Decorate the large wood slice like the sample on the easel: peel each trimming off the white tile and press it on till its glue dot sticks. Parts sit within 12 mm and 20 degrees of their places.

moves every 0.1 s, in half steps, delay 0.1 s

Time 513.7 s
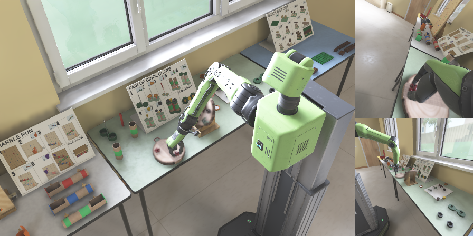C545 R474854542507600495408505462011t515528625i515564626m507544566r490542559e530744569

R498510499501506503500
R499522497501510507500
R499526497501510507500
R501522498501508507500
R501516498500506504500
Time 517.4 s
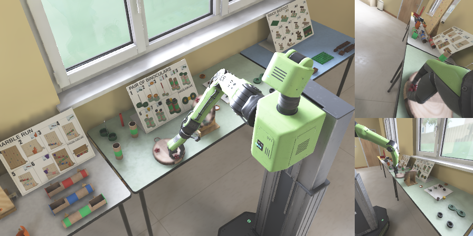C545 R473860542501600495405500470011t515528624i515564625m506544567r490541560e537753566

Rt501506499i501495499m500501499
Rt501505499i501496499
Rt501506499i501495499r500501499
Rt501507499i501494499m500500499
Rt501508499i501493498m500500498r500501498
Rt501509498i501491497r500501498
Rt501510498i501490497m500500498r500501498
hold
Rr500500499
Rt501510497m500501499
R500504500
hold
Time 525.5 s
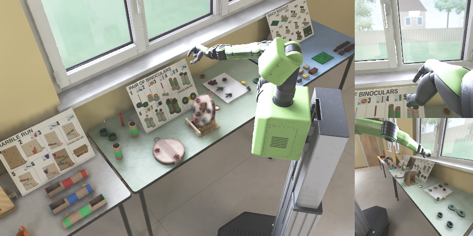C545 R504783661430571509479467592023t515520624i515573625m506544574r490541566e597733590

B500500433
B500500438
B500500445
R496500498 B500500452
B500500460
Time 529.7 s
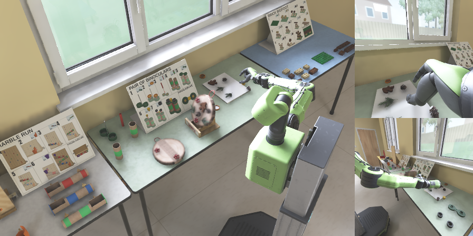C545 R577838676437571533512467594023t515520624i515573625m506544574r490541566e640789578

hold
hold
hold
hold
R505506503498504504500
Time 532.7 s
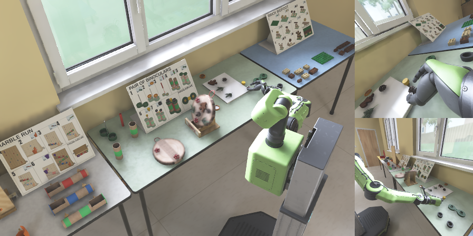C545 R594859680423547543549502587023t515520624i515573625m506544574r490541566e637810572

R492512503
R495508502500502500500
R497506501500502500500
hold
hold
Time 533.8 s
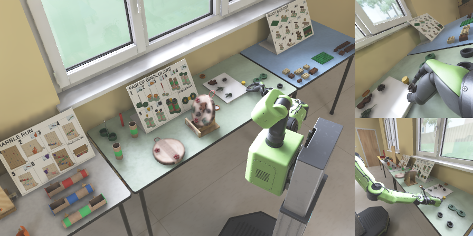C545 R592862680423546545551501586018t515524624i515569625m506544574r490541566e634814572

Rt500503500i500496500
Rt500503500i500496500
Ri500496500
Rt500501500i500499500
Rt500503499i500497499m500500498r500500498
Rm500500497r500500497
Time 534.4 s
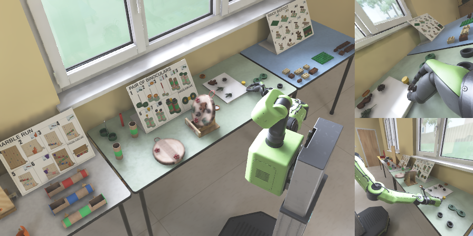C545 R593862680423546545551501586014t515526624i515566626m506544574r490541566e634814572

Rt500504499i500496499m500500497
Rm500500497r500500497
Rm500500497
hold
hold
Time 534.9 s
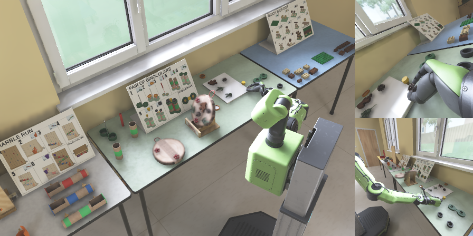C545 R593862680423546545551501586013t515527624i515565625m507544569r490541561e634814572

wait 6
R497498501t500506499i501495499m500500499r500501499
R497494501m500500498r500501498
R497488501i501494499
R496482498
R491478496500498500500
R488474497500496500500
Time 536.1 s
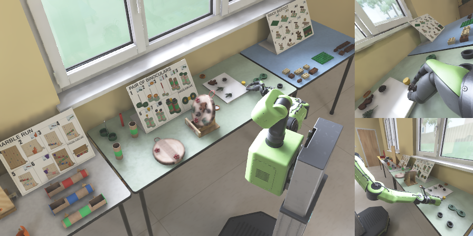C545 R592859680423546545551501586012t515527624i516565625m507544566r490542559e635812572

R486476498
R486482496
R492488498
hold
hold
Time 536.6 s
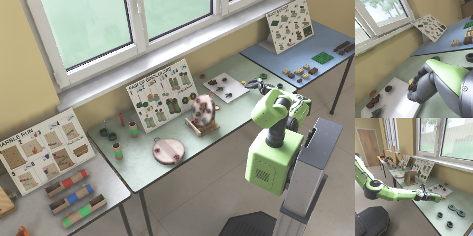C545 R589854680423546543550502587012t515527624i516565625m507544566r490542559e638808573

hold
R497494497502494496500
R495486496504488491500m500500499r500501499
R491478496506484487500
R488474492508478484500
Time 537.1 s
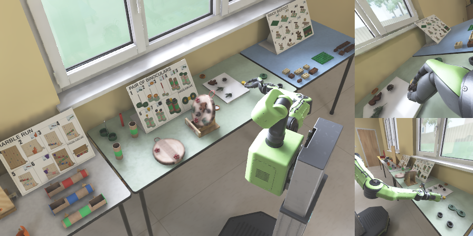C545 R588852679422549540545498589012t515527624i516565625m507544566r490542559e638806573

R485470489508472482500
R480468486509468480500
R477470483510466483500
R476474480509466485500
R476480476509464486500
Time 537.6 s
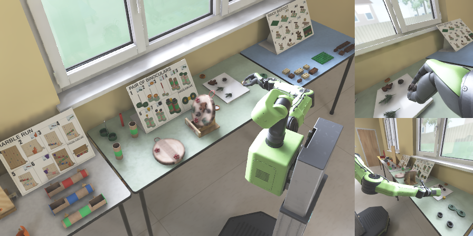C545 R583845675422558524518485597012t515527624i516565625m507544566r490543558e640797576

R473482468508462488500
R473486463508462493500
R474488457509462495500
R476494452508462497500
R476498447507462499500
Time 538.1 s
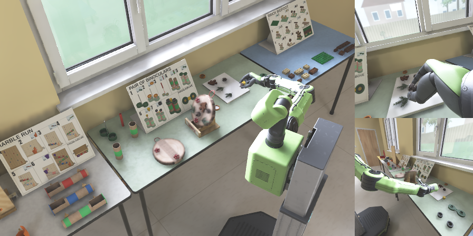C545 R576842665423564502483477596012t515527624i516565625m507544566r490543558e640792577

R478502443507462499500
R479502442508462502500
R479504435507462503500
R481506432509462504500
R483506428509462504500
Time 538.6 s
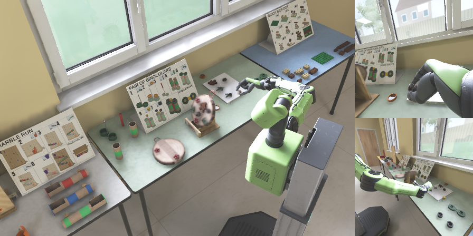C545 R571843648426564480452470582012t515527624i516565625m507544566r490543558e641792577

R483506426510462507500
R485508423510462507500
R486510421510462507500
R485508418511462510500
R486508416510464511500
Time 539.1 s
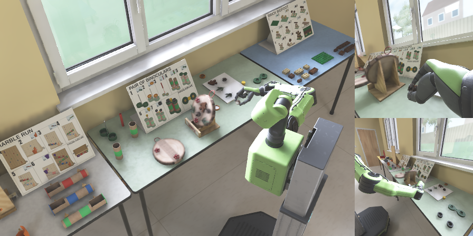C545 R567845628432563462430459558012t515527624i516565625m507544566r490543558e642794576

R487508413510464511500
R488506411512464512500
R486504407512464512500
R483504404514464513500
R481504399513466515500
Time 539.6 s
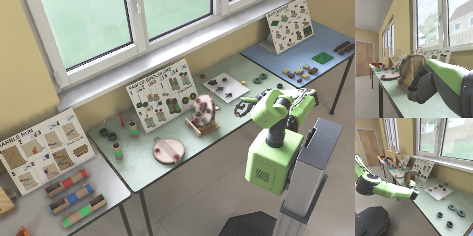C545 R563847604440561448421446528012t515527624i516565625m507544566r490543558e644796574

R475502396514470517500t501506499
R466500396514476517500
R457500398515482516500
R445500404516494514500
R435498413516504514500
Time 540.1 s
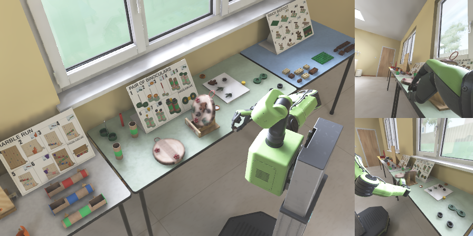C545 R555848577443559443427432503012t515527624i516565625m507544566r490543558e646796572

R425498428515518511500
R423498442512530508500
R430500461509538504500
R441502475507540503500
R451506486504540500500
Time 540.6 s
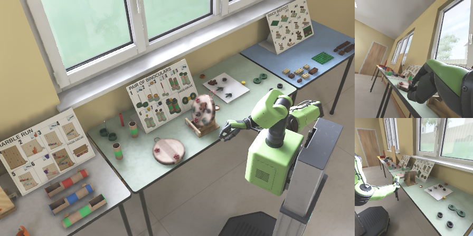C545 R536847561428560465433426510012t515527624i516565625m507544566r490543558e650807564

R461510493502540496500
R470514497501540494500
R478516501499540493500
R484518501499536493500
R488518503497532492500
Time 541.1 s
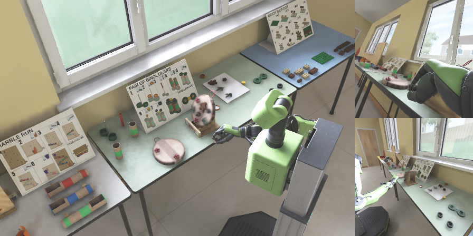C545 R527851561423563492438429533012t515527624i516565625m507544566r490543558e650825547

R490514502497526492500
R493510501499518493500
R497506501500510496500
hold
hold
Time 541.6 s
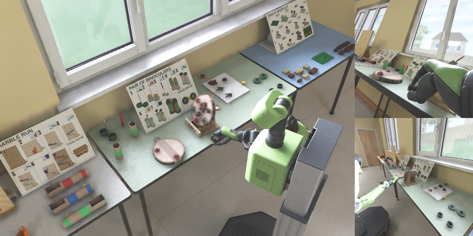C545 R526854562426567504441433544012t515527624i516565625m507544566r490543558e647836534

hold
B500500504
B500500516
B500500534
B500500550
B500500562
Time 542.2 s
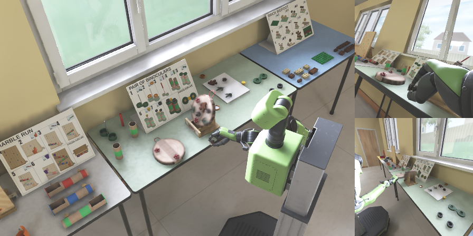C545 R522854559426567501439433542012t515527624i516565625m507544566r490543558e644836536

B500500568
B500500569
B500500563
B500500554
B500500539
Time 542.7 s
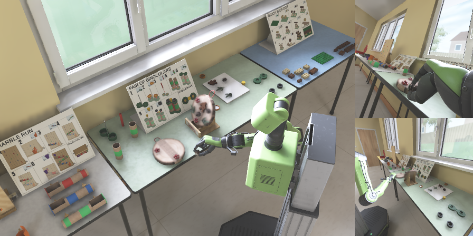C545 R501854542428567484431433526012t515527624i516565625m507544566r490543558e625836548

B500500522
hold
hold
hold
R494486499504500502500 B500500500
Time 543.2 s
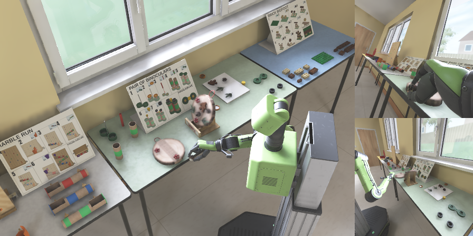C545 R495854535430567478429433521012t515527624i516565625m507544566r490543558e618836551

R486468498508500502500
R478452501514502502500
R474442503521504503500
R472440509528508502500
R472444518531512499500
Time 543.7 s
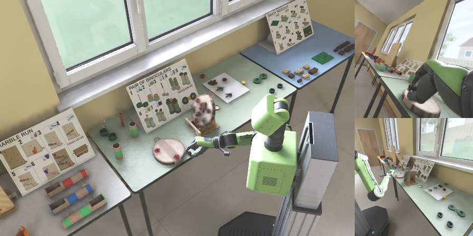C545 R491845536428568486430430515012t515527624i516565625m507544566r490543558e614837554

R475456526533514495500
R479470530534514494500
R482484534533514491500
R484492534532514488500
R483500536531514486500
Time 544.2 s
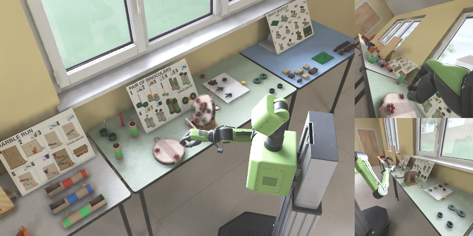C545 R485835544431571515428430502012t515527624i516565625m507544566r490543558e603841555

R481506537532514484500
R480508539531512481500
R480510539531510481500
R478514538530506479500
R476518537530504479500
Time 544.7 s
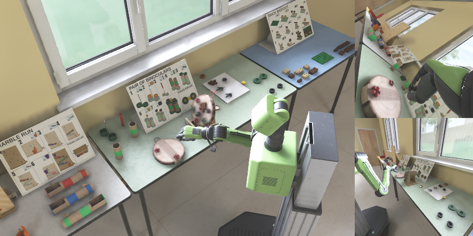C545 R480836555446573542418443492012t515527624i516565625m507544566r490543558e591848550

R474520537530502479500
R474524537528500478500
R475528535530496479500
R479530532531492481500
R483530527532490484500
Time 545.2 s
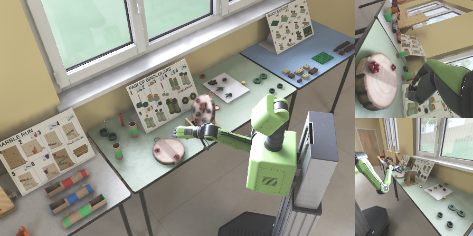C545 R474842565460568561409464480012t515527624i516565625m507544566r490543558e580851546

R485530522533486486500
R490528517531484490500
R494526513530484492500
R497522512529486494500
R498518508526486497500
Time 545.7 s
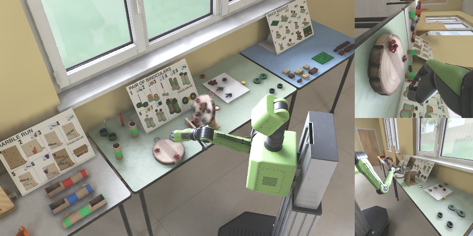C545 R471849571459555573409482463012t515527624i516565625m507544566r490543558e580852544

R499514506521490498500
R500510504514492498500
hold
R500502500503498499500
hold
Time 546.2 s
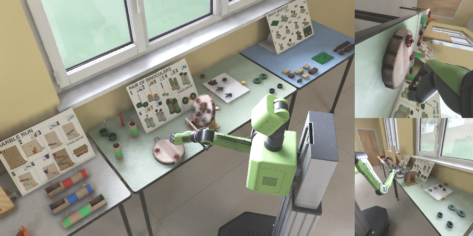C545 R470852573453541578413493452012t515527624i516565625m507544566r490543558e583851544

hold
R498506495
R497512492
R498516490
R497518492500498500500
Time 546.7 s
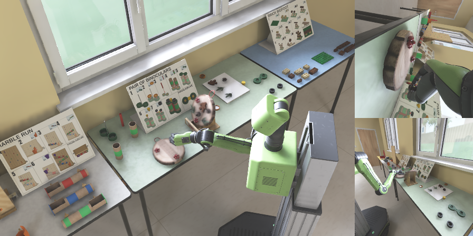C545 R470854572453541578413493451012t515527624i516565625m507544566r490543558e583852543

R497520492500498500500
R498522495
R499518497
R499514497
R501510498500500500500
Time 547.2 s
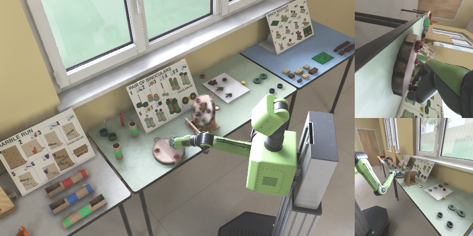C545 R469859571452541577414494450012t515527624i516565625m507544566r490543558e583853540

R500508500
R500504500500500500500
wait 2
Rt502509498i501490497m500501499r500500499
Rt502510498i501489497m500501498
Rt502511498r500500498
R500502500i502489497
Rm500500499
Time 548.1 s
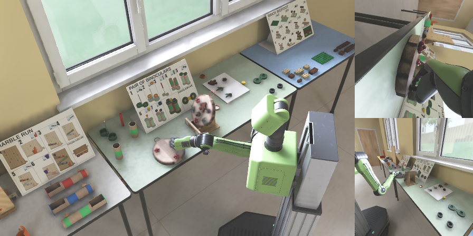C545 R469860571452542577414494450012t514528624i515565625m507545564r490543557e584853539

R500504500
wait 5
R500502500t502505499i501494499
Rt501500500i500499500
R500500500t500498500i500501500
Rt500497500i500503500
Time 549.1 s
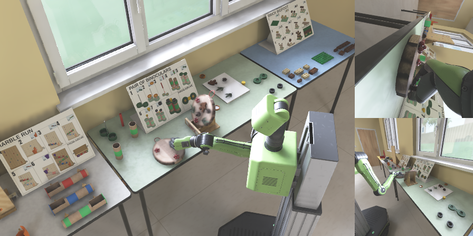C545 R469860571452542577414494450013t514527624i515566626m507545563r490543556e584853539

Rt500496500i500504500
R500496500t500494500i500506500m500499503r500499502
R500492500t501495500m500499506r500499505
R498486499t501497500r500498506
R498480499m500500506r500498506
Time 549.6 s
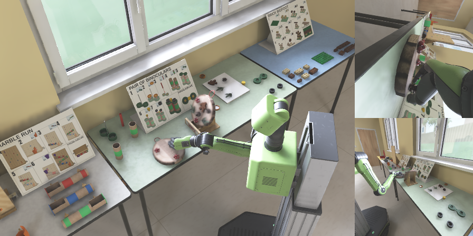C545 R469860571452542577414494450022t514521624i515572626m507544567r490541560e584853539

R500472500500502500500m499500505r500499505
R500460500m499500504
R501454498499504502500
R503462488488506503500m500500502
R506474477476510504500
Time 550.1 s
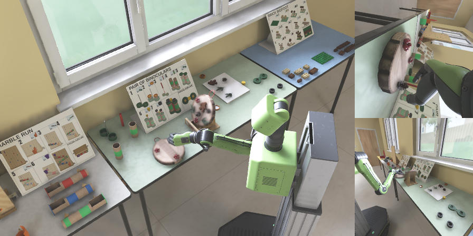C545 R470851571453542578413492452023t515520624i515573626m506543573r490540565e582853542

R512476464464514506500
R520474456456516508500
R529472447452516513500
R538472442451514519500
R546476438452510524500
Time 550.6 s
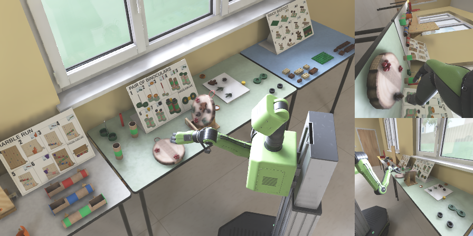C545 R475844559458565564409470470023t515520624i515573626m506543574r490540566e580854538

R550482439452504528500
R549490441453500529500
R548498445452494528500
R544504448451490526500
R541508450452488524500
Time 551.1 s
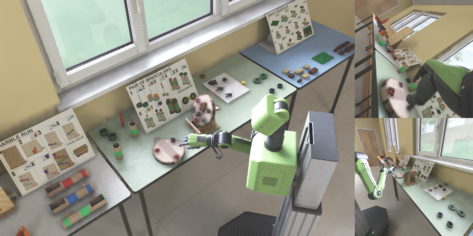C545 R487842542441574532420440491023t515520624i515573626m506543574r490540566e599852537

R534510454451484521500
R531514457450482519500
R530520463450482517500
R527526471450482517500
R523530480454486518500
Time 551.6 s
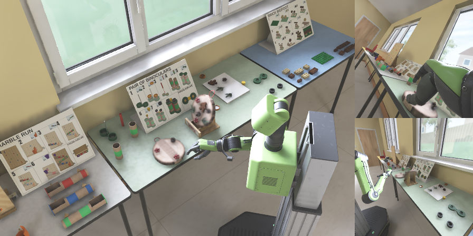C545 R495845529427567490432427511023t515520624i515573626m506543574r490540566e618841543

R520532490461490517500
R515526496470494517500
R510516498479496512500
R505508498488498508500
hold
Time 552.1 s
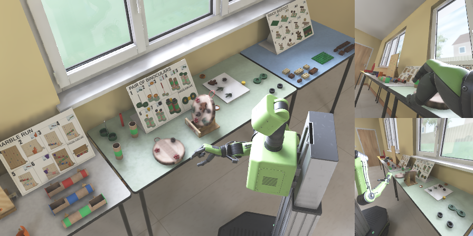C545 R499851526420551468441424527023t515520624i515573626m506543574r490540566e624839540

hold
hold
B500500503
B500500509
B500500518
B500500527
